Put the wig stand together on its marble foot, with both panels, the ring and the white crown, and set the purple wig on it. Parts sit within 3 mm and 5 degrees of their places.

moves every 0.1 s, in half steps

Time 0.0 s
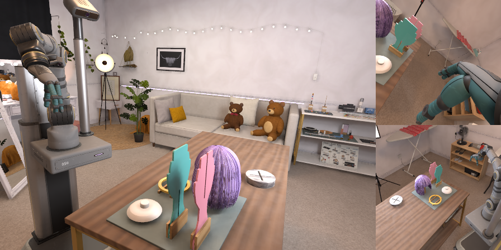C515 R406532399500600500574500433081t513490603i518589604m503590605e361497488

hold
B501503502
B505512508
B511524515
R506500501 B516537523
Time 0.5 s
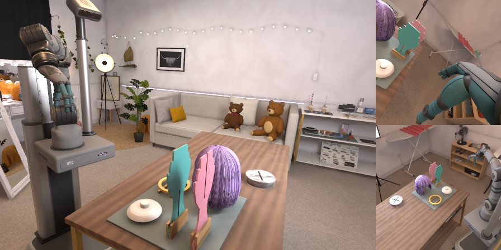C515 R412532402500600500575500434081t513490603i518589604m503590605e366497490

B520547530
B523556536
B525561539
B526564541
B526564541
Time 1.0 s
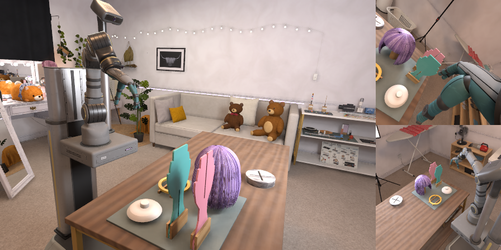C515 R456533427500600500584500445081t513490603i518589604m503590605e394497506

B525562540
B523557536
B519549531
B516538525
B511526517
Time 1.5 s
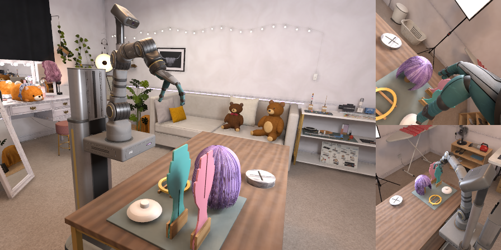C515 R488532453500600500589500455081t513490603i518589604m503590605e420497525

B506513509
hold
hold
hold
hold
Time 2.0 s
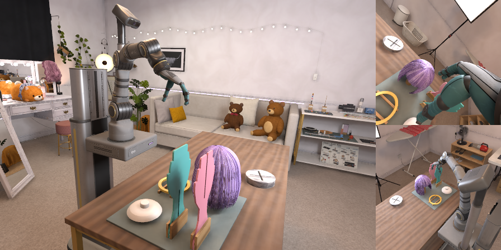C515 R490532454500600500590500455081t513490603i518589604m503590605e423497528

hold
hold
R514508506t500501500i500499500m500499500
R531516513t500506501i500494501m500493500
R556534525500502500500t500511501i500489501m500488500
R575548533501502498500t500515501i500486501m500488500
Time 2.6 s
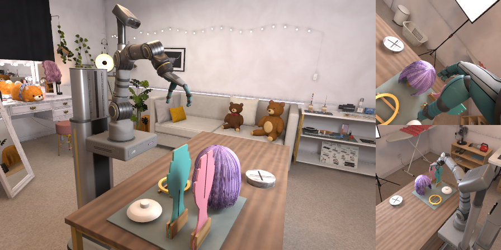C515 R493534455500600500589500455079t513493604i518585605m503586605e423497528

R590562539501504496500t500513500i500488500m500488500
R595568544500506494500t500511500i500490500m500489500
R598570545500508494500t500509500i500495500m500496500
R598572545502510493500t500502500i500499500m500499500
R597574543501510491500t500504500i500498500m500498500
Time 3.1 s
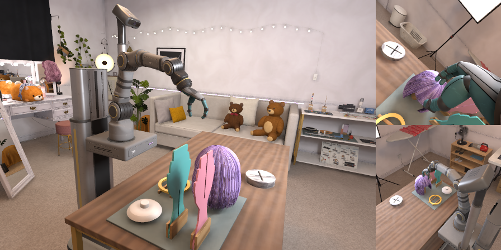C515 R515549465503600500587497451046t513511605i518569606m503571605e430498527

R595574544501510491500t501516498i500489499m500493499
R596574546501510489500t500499500i500499500m500498500
R595574544503510489500t500496500m500499500
R595574544503512489500
R595576542503512489500
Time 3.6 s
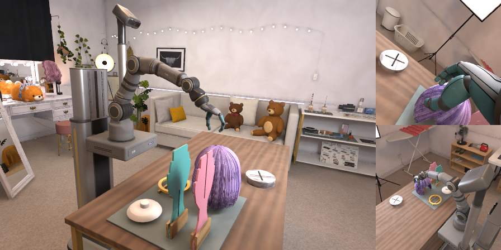C515 R536565475510599502583492444042t513513604i518567606m503567605e442502525

R593576545501512489500
R593578543501512489500
R591578543501512489500
R590580541501510491500
R590582541501510491500
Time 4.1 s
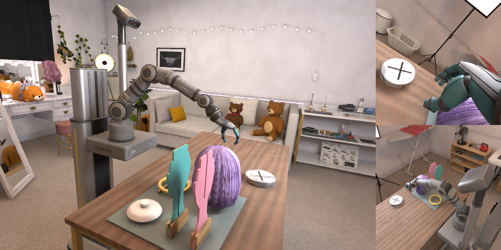C515 R556582485518598502577487437043t513511604i518568606m503567605e459513529

R588584540501510491500
R588586540501510491500
R583588537501508491500
R575590533500506494500
R563588529500504494500
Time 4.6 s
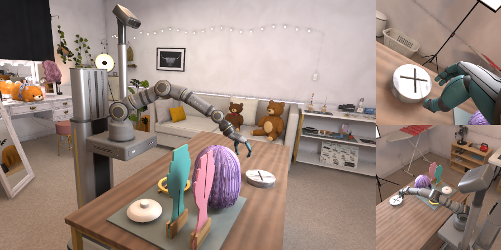C515 R573599493522597501572484432043t513511604i518568606m503567605e474533534

R546574521
R529556512
R514530504
R504512499
hold
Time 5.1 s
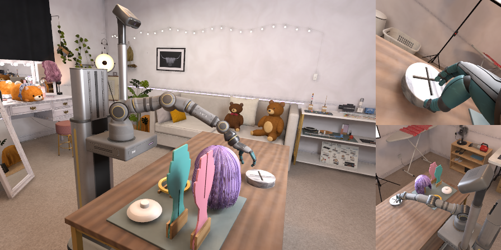C515 R581612497524597501571483431043t513511604i518568606m503567605e479546535

hold
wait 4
R499496496
hold
hold
hold
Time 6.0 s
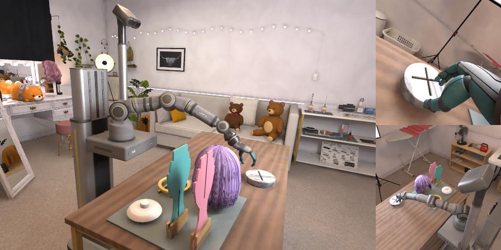C515 R581612496525597501571483431043t513511604i518568606m503567605e479546535

R498512501
R498528501
R496546499
R496554499
R498552499
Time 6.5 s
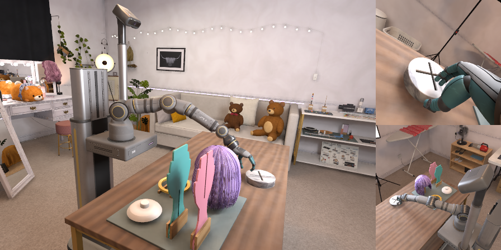C515 R581620496525597501571483432043t513511604i518568606m503567605e479549535

R498542499
R492526500
R484514503500500500500
R466512511
R448510514i500499500
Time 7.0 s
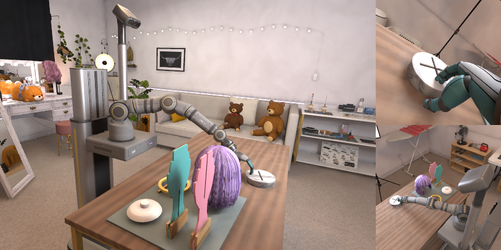C515 R578623497526597500571481432048t513511604i518570606m504574606e480550536

R431510521m499494500
R420510525i500497499m498489499
R412508527i499495499m498483498
R411508530i499494500m498479498
R411508530m497477497
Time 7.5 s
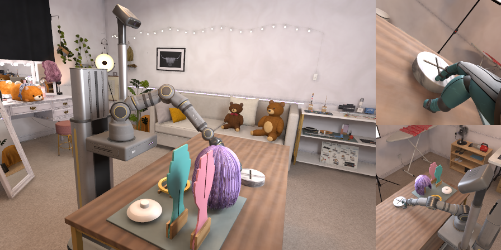C515 R563623503526596500571481433051t513511604i518569605m506580606e476537546

R411508530m497475496
R411510530m497474495
R411510530m498472494
R413512531m499474493
R413512531i500501500m499477493
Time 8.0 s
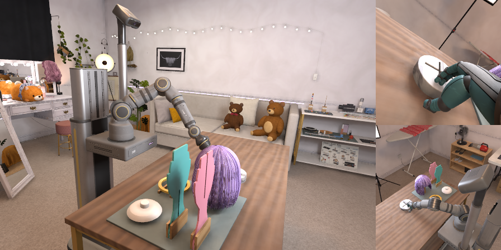C515 R546623509527596500571480432042t513511604i517565605m504567604e469529555

R413512531i500502500
R413512531
R415512530i501503500m500483495
R419510529i501503500m501485496
R430510524m501486497
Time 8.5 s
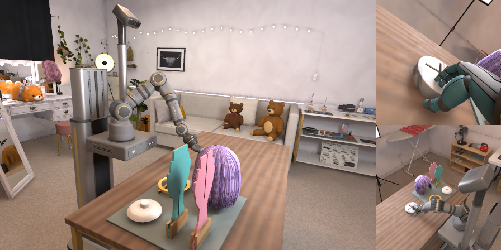C515 R530623515526596500571481432041t513511604i518567605m503563603e462523562

R445510519502502506500m500488498
R466510511m500489499
Rm500490499
Rm500490499
Rm499490499
hold
Rm499491499 B499500500
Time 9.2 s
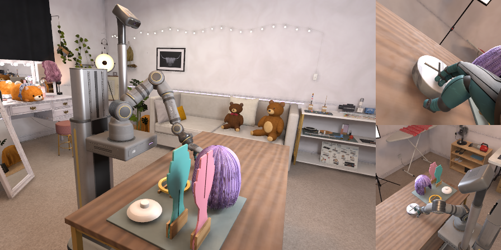C515 R526623516526597500571481432043t513511604i518568605m504565605e459521565

B492499500
Rm498491499 B480496500
Rm498491499 B464494500
B451491500
Rm497482498 B442490500
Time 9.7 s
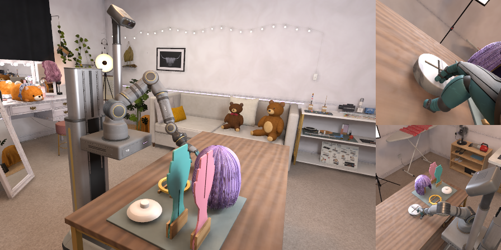C515 R514623520526597500571481432048t513511604i518568605m504575606e447521568

Rm498479497 B437489501
Rm498478497 B436489501
Rm499477496 B440490501
Rm499476495 B448491500
Rm499477495 B459494500
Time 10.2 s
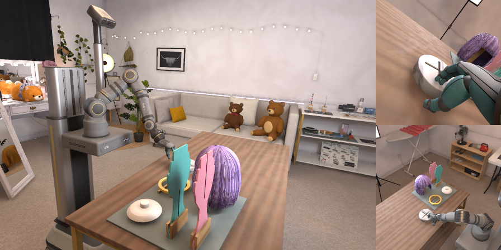C515 R485623529526596500571480432045t513511604i518568605m503570606e418521577

Rm499479495 B474496500
B489498500
hold
Rm501486496
Rm500489497
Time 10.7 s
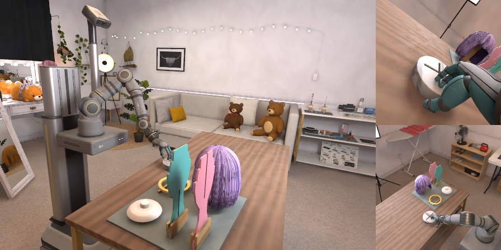C515 R478623530526597500571481432041t513511604i518568605m502561603e412521579

Rm500491498
Rm500492499
Rm500493500
Rm501493500
Rm501494500
Rm501495501
Rm500496501
Rm500497501
R501498498500500500500m500498501
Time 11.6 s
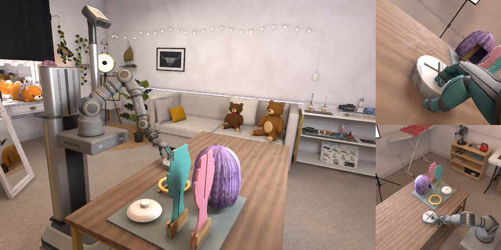C515 R478623530526597500571481432042t513511604i518568605m503563604e411521579

R501490498m500499501e500490500
R501476498m500500501e501476498
R499458498m500503501e501456496
R499442498m500505500e497442497
R499436498e495438497
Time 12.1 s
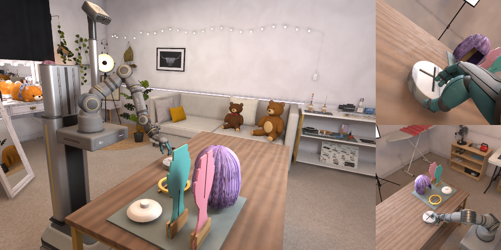C515 R478615530526597499571481432043t513511604i518568605m503566605e411515579

R500438500e496440499
R500442500e498444499
R500446500m500501500e500446500
R499448498e500448500
R499452498e502450499
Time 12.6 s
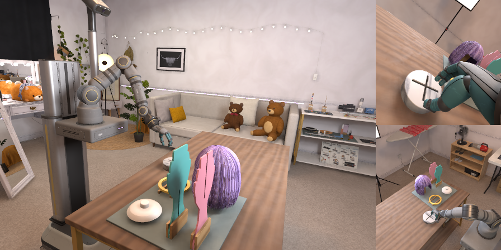C515 R478603530526597500571481432044t513511604i518568605m503568605e410502579

R499456498e504454501
R499466498e509462501
R499480498e507478502
Re505492503
hold
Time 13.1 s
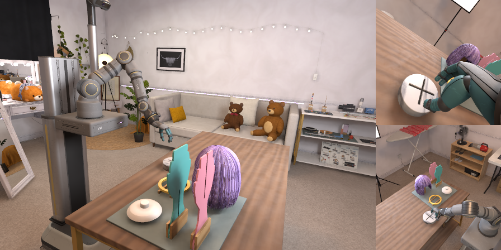C515 R478598530525597499571481432044t513511604i518568605m503568605e412495579

hold
hold
B501499500
B504493500
B510483500
B518471500
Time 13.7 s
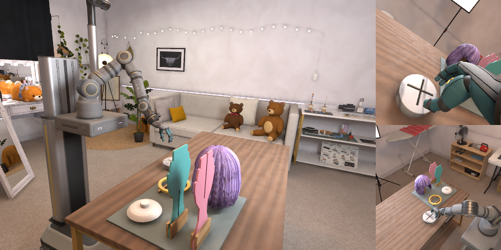C515 R478597528526597499571481432044t513511604i518568605m503568605e412495576

B526461501
B531452501
B535446501
B536442501
B537442501
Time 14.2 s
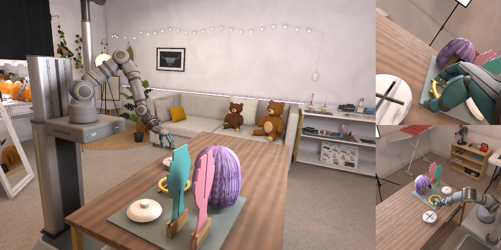C515 R481597500526597500571481432044t513511604i518568605m503568605e415495548

B536444501
B533449500
B528456500
B522465500
B515476501
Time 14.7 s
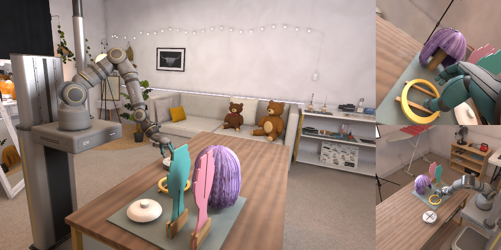C515 R485598473526597500571481432044t513511604i518568605m503568605e418495520

B508488500
hold
B500500500
B500499501
B502497500
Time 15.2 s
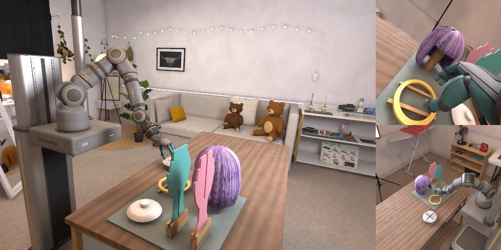C515 R485598468526597500571481432044t513511604i518568605m503568605e418495516

B503496500
B503495500
B503495500
B504494500
B504493500
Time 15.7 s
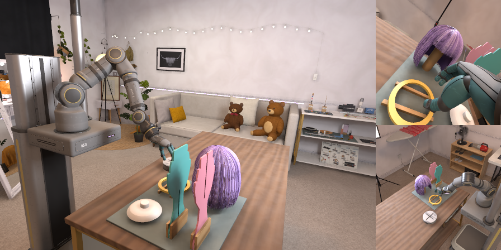C515 R485598465526597500571481432044t513511604i518568605m503568605e419495514

B504493500
B505492500
B506492500
B506491500
B505491500
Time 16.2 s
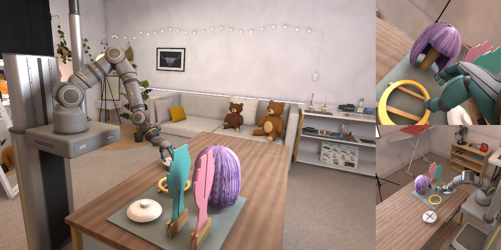C515 R486598461526597500571481432044t513511604i518568605m503568605e419495509

B506490500
B506490500
B507490500
B506491501
B506490501
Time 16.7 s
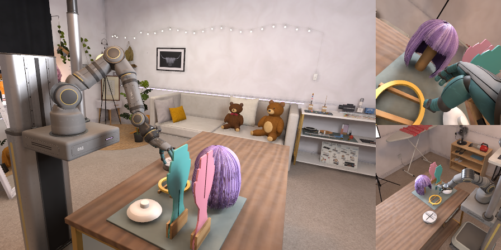C515 R487598455526597500571481432044t513511604i518568605m503568605e420495503

B506490500
B506490500
B506491500
B506491500
B506491500
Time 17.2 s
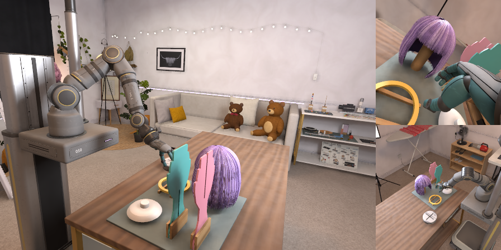C515 R487598450526597500571481432044t513511604i518568605m503568605e421495498

B506491500
B505492500
B505493500
B504493500
B504494500
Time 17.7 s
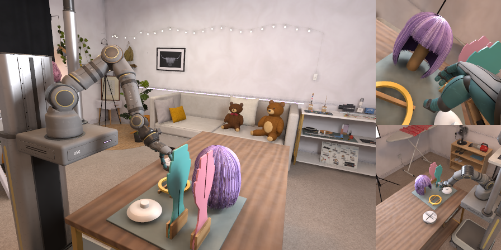C515 R488598445526597500571481432044t513511604i518568605m503568605e421495493

B503494500
B503495500
B503496500
B502497500
hold
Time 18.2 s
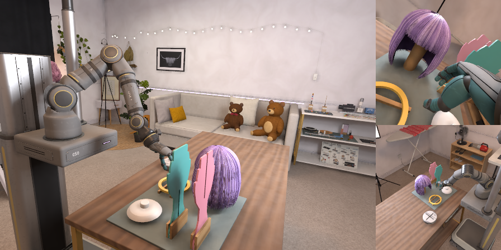C515 R488598442526597500571481432044t513511604i518568605m503568605e421495490

B501499500
hold
hold
hold
hold
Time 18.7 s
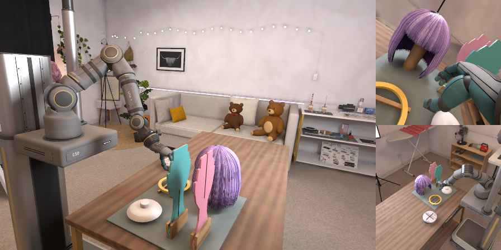C515 R488598442526597500571481432044t513511604i518568605m503568605e422495490

hold
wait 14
R505486490t500496500i500503500m500504500
R510468478t500495500i500504500
R523442464498498501500
R532422453496496501500
